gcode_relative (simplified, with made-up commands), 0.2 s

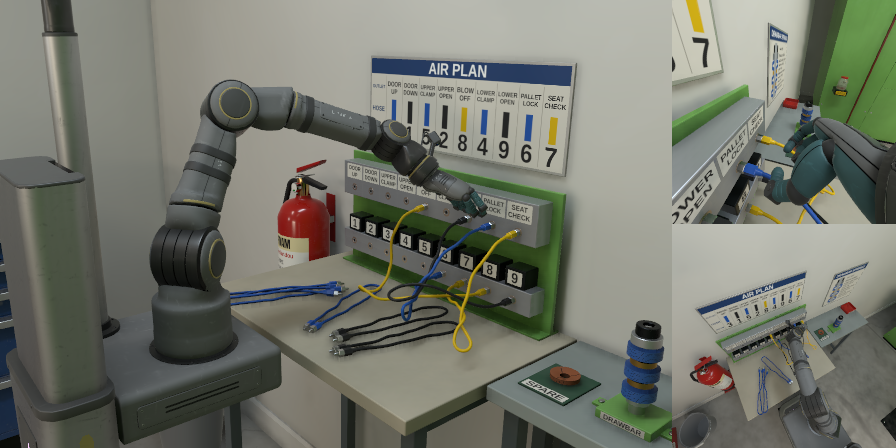R 584 -152 1092, 62 -7 -78, -12 -99 0, 14, tips 14 21 90, 14 58 91, 6 36 61. Base. Camera -359 -955 1426, 58 76 -28, 80 -60 0

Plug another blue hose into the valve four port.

G91 G1 X-3.0 Y0.1 Z1.0 A0.0 B0.0 C0.0 S13.3
